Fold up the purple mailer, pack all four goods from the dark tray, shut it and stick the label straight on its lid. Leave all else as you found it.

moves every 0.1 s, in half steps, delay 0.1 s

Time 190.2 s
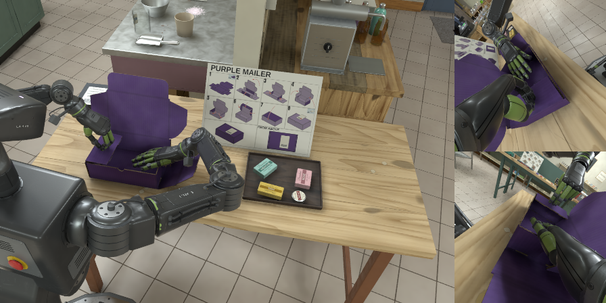C544 R454760485476596488405479521027t553605575i526641600m504653602r482645597l460623585e507700420 L401738498493600502401493516000t517453618i523442622m506442622r490459557l478459552e310693479

Rt502499500 Li502486504l500501507
Rt503499500 Lt499514503i502488502m500495501r500500502
Lt499514503i501490502m500496501r500500501
Rt504498500 L496510498498500500500i501493501m500498500
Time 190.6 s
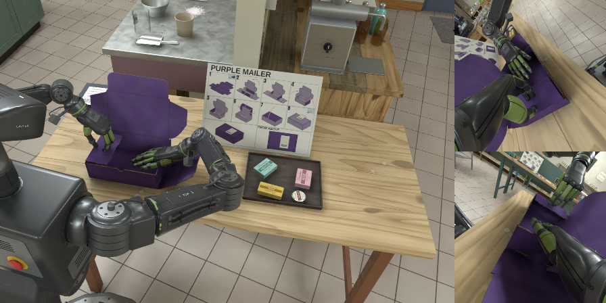C544 R454759485476596488405479521027t554605575i526641600m504653602r482645597l460623585e507700420 L401738498493600502402493516020t516467623i524431625m506432625r490460566l479461560e310693479

L494504497t499527501i500482500m500489500
L494496497t499531500i499481499m500489500
L492474497t500528499i499483498
Rt503499500 L493446495t500503500m500495500
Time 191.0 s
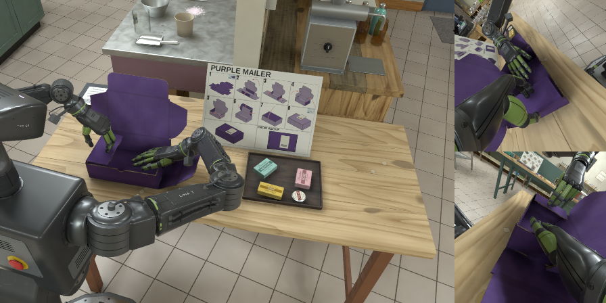C544 R454759485476596488405479521029t556603574i526641600m504653602r482645597l460623585e507700421 L400737498493600501402493516060t515493624i524413626m506423625r490460566l478461560e310692479

Rt504499500 L488426497498498498500t500492501i500501500e492464501
L480420504494492497500t500489501i500505501
Rt500500499 L466426518485482492500i500509501
Rt497501500 L451440531474470485500i500508500
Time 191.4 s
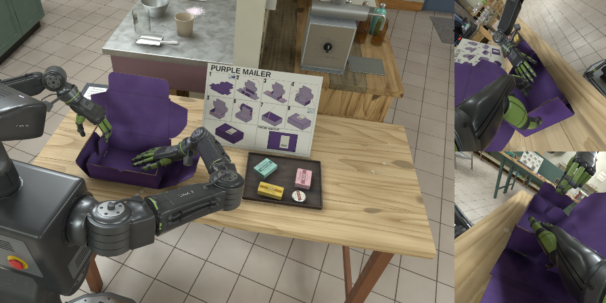C544 R454759485476596488405479521030t560602574i526641600m504653602r482645597l460623585e507700420 L397722498495600498401495512058t515488625i524413625m507419625r490460566l478461560e306685478

Rt496502500 L440458541463458478500
Rt499500500 L433470547457452474500
Rt499501500 L433480551455448475500
Rt498501500 L437486555455448475500
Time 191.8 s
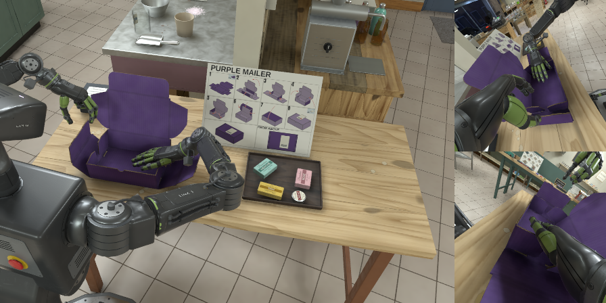C544 R454759485476596488404479521028t556604574i526641600m504653602r482645597l460623585e507700420 L385713507517595472403511479053t515487625i524419625m507419625r490460566l478461560e294688471

L451500566455448475500e471516477
L466516576457448474500e489518489
Rt500499500 L481532585457448474500
L493542585459452476500
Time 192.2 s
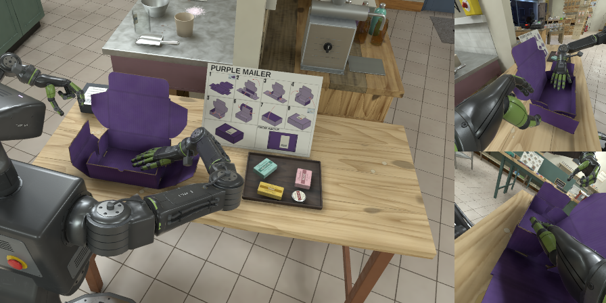C544 R454759485477596488404479521028t555604574i526641600m504653602r482645597l460623585e507700420 L376714521549576456422516439053t515487625i524419625m507419625r490460566l478461560e291693468

Rt500499500 L500538572468462481500
Rt501500501 L501526548478474486500
Rt503499501 L503512526489484493500
L503502508
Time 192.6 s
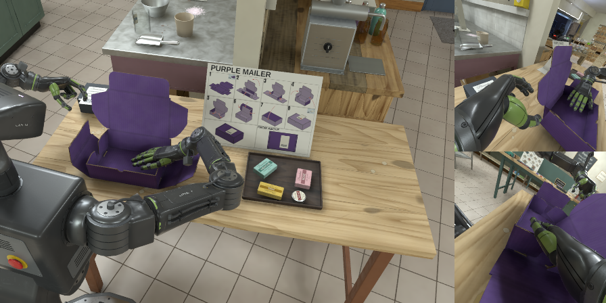C544 R454759485477596488404479521028t556604574i526641600m504653602r482645597l460623585e507700420 L376720535569558456442509419053t515487625i524419625m507419625r490460566l478461560e295698469

Rt498501500
L502500496500500500500
hold
Rt498501500
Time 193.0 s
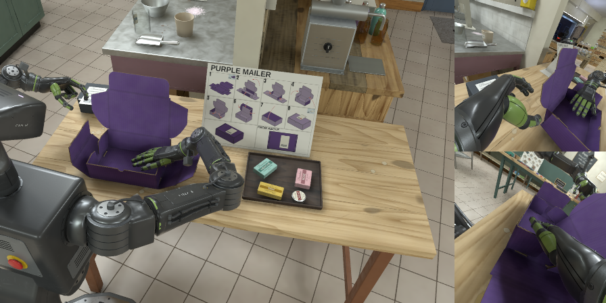C544 R454759485477596488404479521028t556604574i526641600m504653602r482645597l460623585e507700420 L376721536570557457443509418053t515487625i524419625m507419625r490460566l478461560e295698469

L504496498
Rt499500500 L519494494
Rt498500500 L535494492
Rt501500500 L543494489498500500500
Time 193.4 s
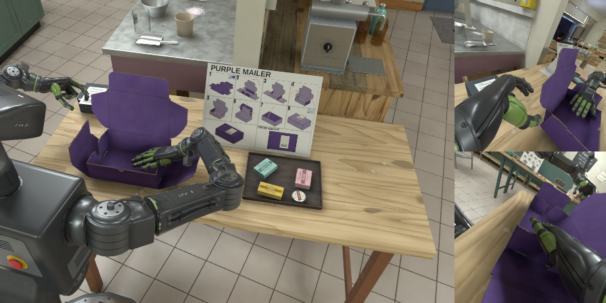C544 R454759485477596488404479521027t554604574i526641600m504653602r482645597l460623585e507700420 L378720535570557457443509418053t515487625i524419625m507419625r490460566l478461560e296698470

Rt501500500 L543496489e513494509
Rt500501500 L539496490
Rt499500500 L535494488500498500500
Rt501500500 L520492482
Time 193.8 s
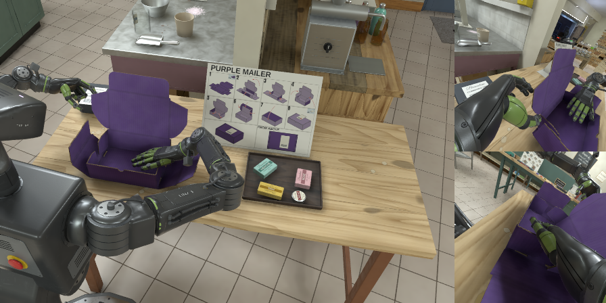C544 R454759485477596488404479521028t555604574i526641600m504653602r482645597l460623585e507700420 L387720534570557457443508418053t515487625i524419625m507419625r490460566l478461560e298698472

Rt501499500 L503490476502500500500
L495490468508500499500
L492490463512500497500
Rt499500500 L494490458514500497500
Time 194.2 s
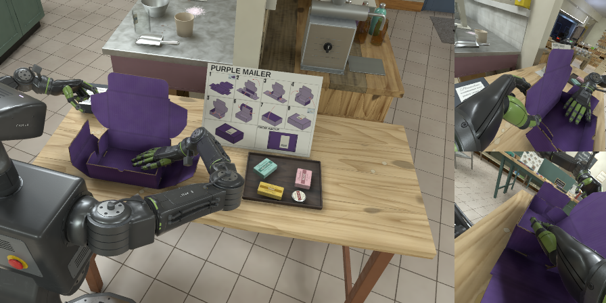C544 R454759485476596488404479521028t555604574i526641600m504653602r482645597l460623585e507700420 L388718529571558459444511418053t515487625i524419625m507419625r490460566l478461560e293697468

Rt501500500 L494492460514500497500
Rt499501500 L494494462512500497500i500501500
Rt501500501 L494496464512500497500
L495498468512502499500
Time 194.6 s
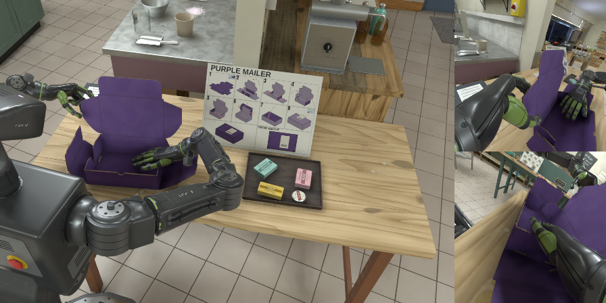C544 R454760485476596488404479521028t555604574i526641600m504653602r482645597l460623585e507700420 L387717521572560465444520419053t515487625i524419625m507419625r490460566l478461560e286697462

Ri500500499 L497498474508502499500
Rt501499500 L498498484504500500500
hold
Rt501500500i501504495
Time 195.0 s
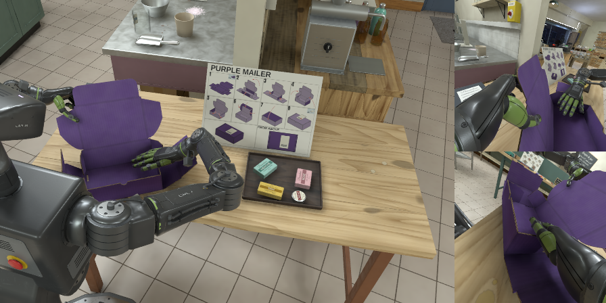C544 R454760485476596487404479521027t556604575i526639602m504653602r482645597l460623585e507700420 L386717517572561468444525421052t515487625i523420625m507419625r490460566l478461560e284697460

Rt500501500
Li501501501
hold
Rt496502500
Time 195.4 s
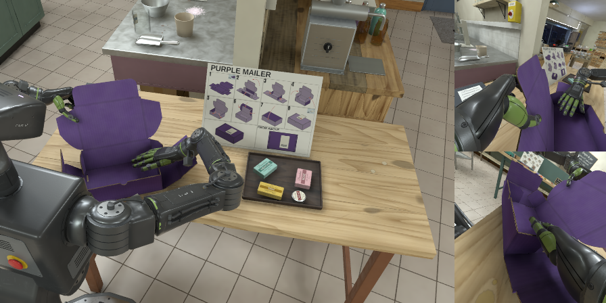C544 R454760485476596487404479521028t557603574i526640601m504653602r482645597l460623585e507700420 L386717517572561468444524421053t515487625i524420626m507419625r490460566l478461560e284697460

Rt499501500 L495498494
Rt494502500 L485496492
L468496487t499500499i500501499
Rt501499500 L450494483
